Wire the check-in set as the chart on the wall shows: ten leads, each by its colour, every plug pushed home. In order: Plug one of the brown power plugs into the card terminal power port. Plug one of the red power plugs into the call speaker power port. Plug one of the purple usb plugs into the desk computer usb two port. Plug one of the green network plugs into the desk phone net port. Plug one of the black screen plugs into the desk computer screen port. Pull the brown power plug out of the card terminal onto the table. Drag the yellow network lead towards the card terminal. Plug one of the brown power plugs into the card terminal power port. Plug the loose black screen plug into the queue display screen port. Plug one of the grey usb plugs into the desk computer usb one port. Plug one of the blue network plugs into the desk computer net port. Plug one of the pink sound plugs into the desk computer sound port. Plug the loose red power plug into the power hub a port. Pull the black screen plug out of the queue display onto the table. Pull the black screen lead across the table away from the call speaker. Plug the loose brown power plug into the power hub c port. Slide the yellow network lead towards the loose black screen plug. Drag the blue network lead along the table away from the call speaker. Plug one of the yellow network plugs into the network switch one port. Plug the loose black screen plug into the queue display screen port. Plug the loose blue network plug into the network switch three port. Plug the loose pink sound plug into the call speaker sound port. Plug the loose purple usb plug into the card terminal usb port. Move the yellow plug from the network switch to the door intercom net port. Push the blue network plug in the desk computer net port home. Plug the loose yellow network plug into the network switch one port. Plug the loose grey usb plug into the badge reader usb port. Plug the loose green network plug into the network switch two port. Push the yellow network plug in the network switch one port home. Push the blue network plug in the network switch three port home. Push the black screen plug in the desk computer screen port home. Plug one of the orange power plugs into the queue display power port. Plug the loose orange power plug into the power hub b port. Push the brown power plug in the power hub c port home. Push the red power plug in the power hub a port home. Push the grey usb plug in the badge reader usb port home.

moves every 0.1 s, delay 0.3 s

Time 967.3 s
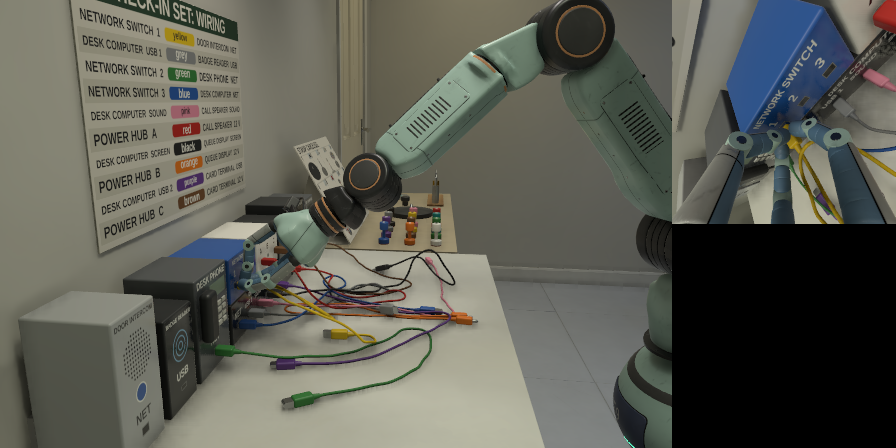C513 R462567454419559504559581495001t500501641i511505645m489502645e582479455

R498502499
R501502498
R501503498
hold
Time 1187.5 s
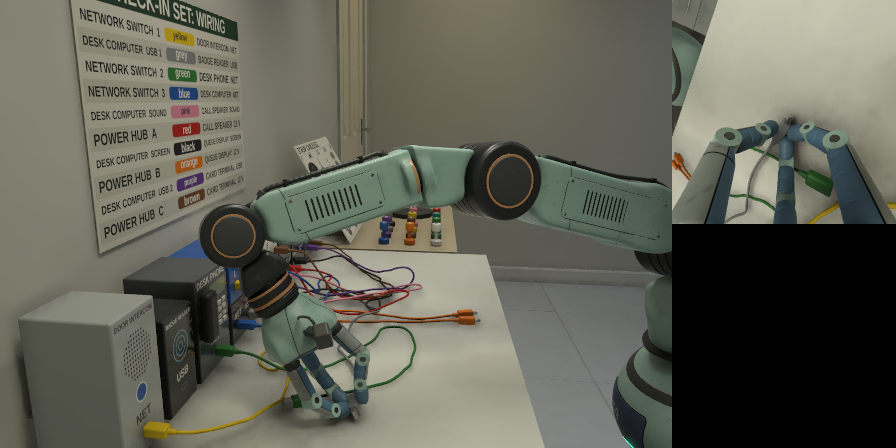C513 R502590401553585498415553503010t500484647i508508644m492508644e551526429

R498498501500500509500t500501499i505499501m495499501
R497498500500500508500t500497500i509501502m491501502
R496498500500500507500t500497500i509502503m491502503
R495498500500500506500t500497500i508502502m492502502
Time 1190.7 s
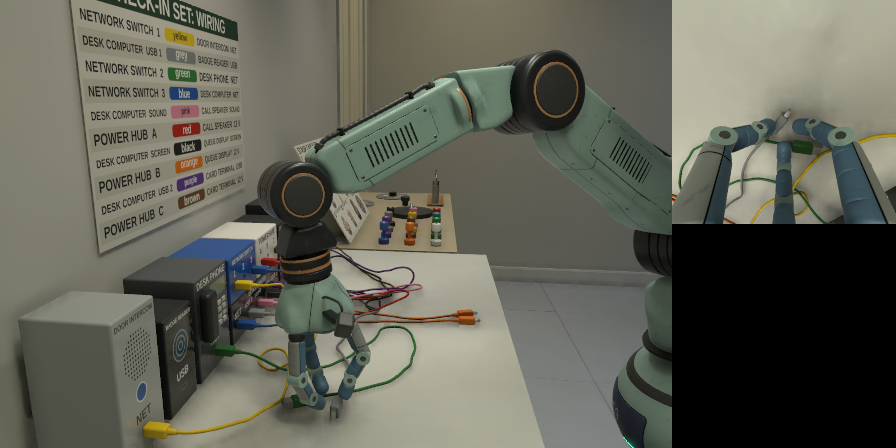C513 R495587402523597497403523512024t500480647i517510647m483510647e558508432

R508501499
R510500498500497499500
R510499498500495500500
R510499498500495500500
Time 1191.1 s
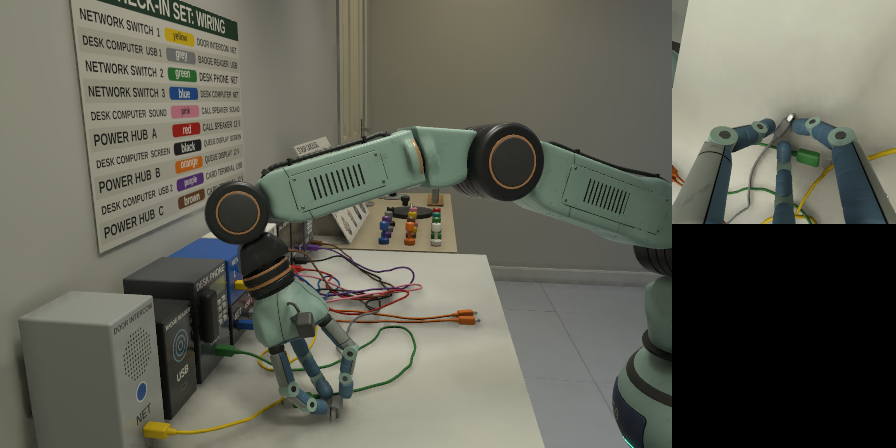C513 R497588402543590493411544514024t500480647i517510647m483510647e552520431

R510499498500496500500
R509500498500497500500
R508500498500497500500
hold
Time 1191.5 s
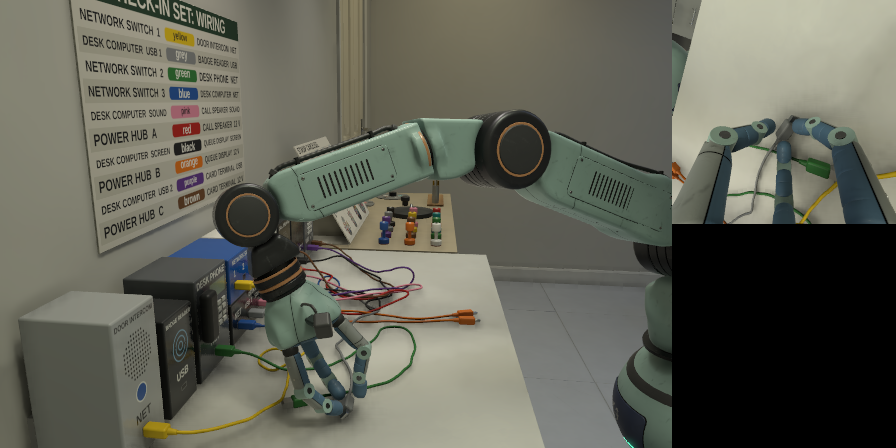C513 R501588401544590496411544508024t500480647i517510647m483510647e555515431

hold
hold
hold
R501500500
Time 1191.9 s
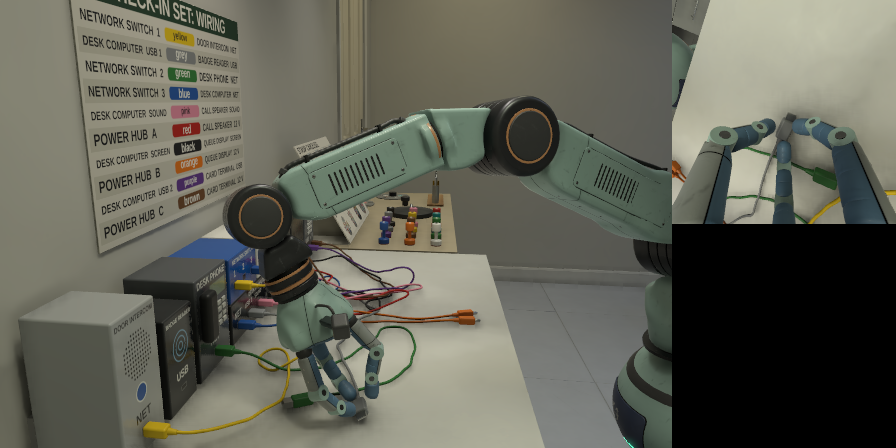C513 R504588401544590497410544505024t500480647i517510647m483510647e556512431

hold
hold
hold
R500500500500499500500
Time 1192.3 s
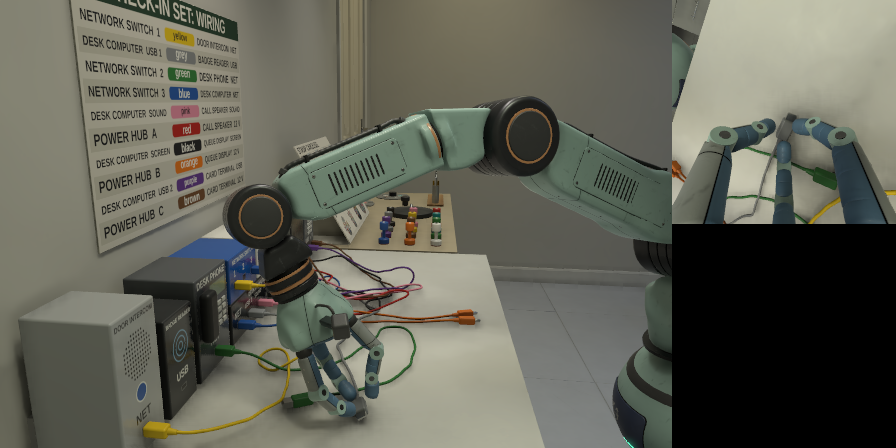C513 R504588401544590497410544505024t500480647i517510647m483510647e556512431

R502499501500494500500
R504498501500490500500
R505498500500493500500
R505499500
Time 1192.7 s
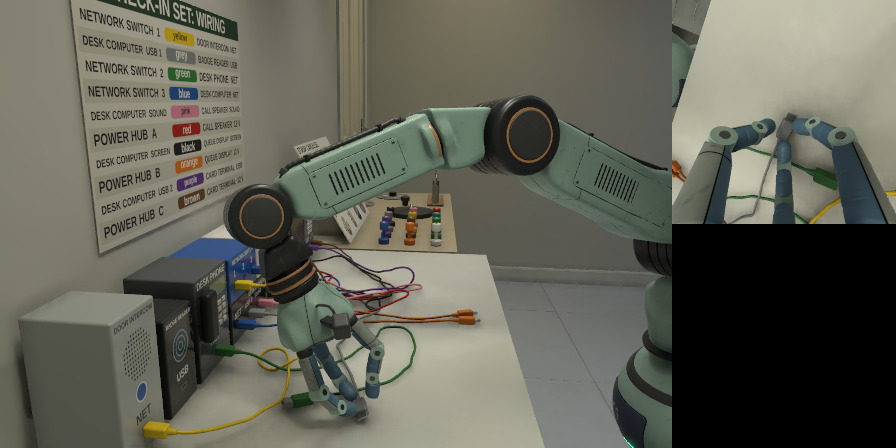C513 R504588401544590498410544504024t500480647i517510647m483510647e556512430

R505500500500499500500
R505501500
R503502500
R502502500
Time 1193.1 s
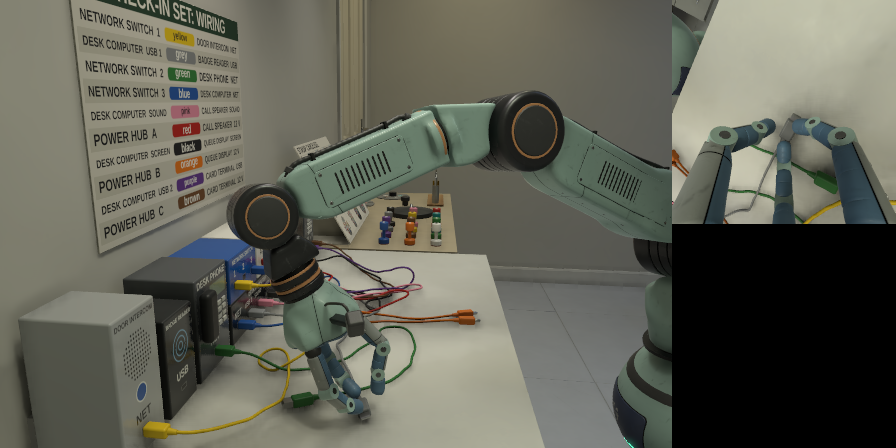C513 R506587401544590502410544496024t500480647i517510647m483510647e558510430

R501499500
R500496500500502499500t500497499i504503500m498501499
R500493501498510498500i504503500
R499492502496520496500t500497500i503502500
